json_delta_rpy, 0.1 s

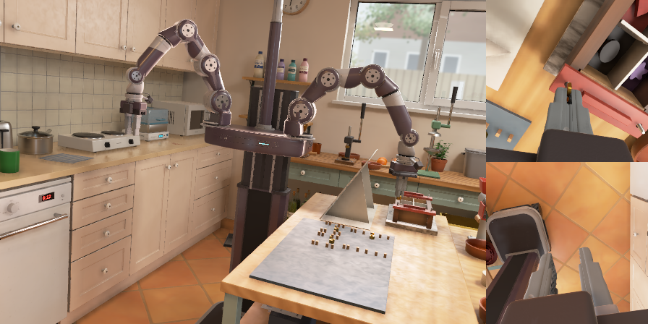R 320 -434 262, 0 0 -100, 0 -100 0, 27. L 11 604 135, 0 -1 -100, -37 93 0, 3. Base. Camera 1740 576 486, -92 -34 -18, -36 93 10

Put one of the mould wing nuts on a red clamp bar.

{"left": {"position": {"x": -0.8, "y": 0.7, "z": -2.0}, "grip": 0.00}}
